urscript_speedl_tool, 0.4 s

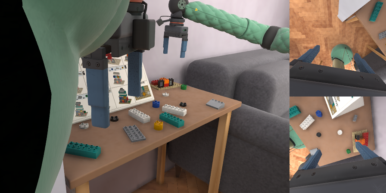R 139 161 1065, -3 100 -2, -56 -1 83, 110. L -32 118 309, 0 100 0, 30 0 95, 110. Base. Camera 1113, 1 34 94, 100 -3 0

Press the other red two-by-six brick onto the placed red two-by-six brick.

speedl(in_tool([0.280, -0.075, 0.012, 0.00, 0.04, -0.08]), a=5) # right
rq_move(0) # right
speedl(in_tool([0.002, -0.001, 0.001, 0.00, 0.00, 0.00]), a=5) # left
rq_move(0) # left
set_base([0.000, 0.000, -0.002])
